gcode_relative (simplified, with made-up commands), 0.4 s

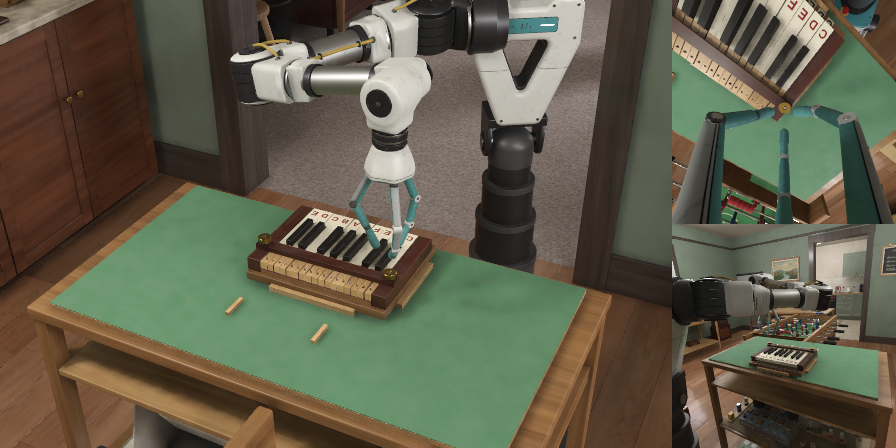R 494 -328 145, 0 0 -100, 39 92 0, 34, tips 0 -23 199, 21 11 200, -20 12 200. Base. Camera 1845 -456 1072, -84 2 -54, 4 100 -3

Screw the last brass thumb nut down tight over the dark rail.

G91 G1 X0.6 Y0.1 Z12.7
